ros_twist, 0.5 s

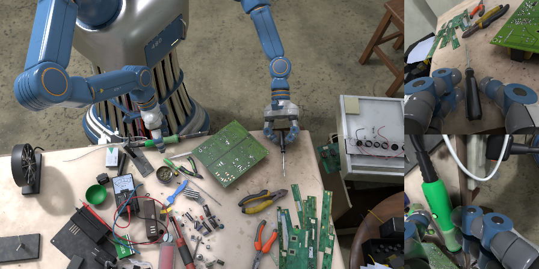R 353 -233 7, 45 -11 -89, -62 67 -40, 29, tips 0 -63 116, 15 -12 103, -15 -10 107. L 663 -10 23, 59 -72 -38, -81 -47 -36, 19, tips 0 21 116, 15 -21 117, -15 -21 117. Camera 826 -655 1196, -27 37 -89, 78 62 2

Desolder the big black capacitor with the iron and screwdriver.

right_twist: {linear: {x: 0.000, y: 0.000, z: 0.000}, angular: {x: 0.00, y: 0.00, z: 0.00}}
right_gripper: {position: 0.029}
right_thumb: {thumb_x: 0.000, thumb_y: 0.000, thumb_z: 0.000}
right_index: {index_x: 0.000, index_y: 0.000, index_z: 0.000}
right_middle: {middle_x: 0.000, middle_y: 0.000, middle_z: 0.000}
left_twist: {linear: {x: 0.000, y: 0.000, z: 0.000}, angular: {x: 0.00, y: 0.00, z: 0.00}}
left_gripper: {position: 0.009}
left_thumb: {thumb_x: 0.000, thumb_y: -0.001, thumb_z: 0.001}
left_index: {index_x: 0.000, index_y: 0.013, index_z: 0.001}
left_middle: {middle_x: 0.000, middle_y: 0.001, middle_z: -0.001}
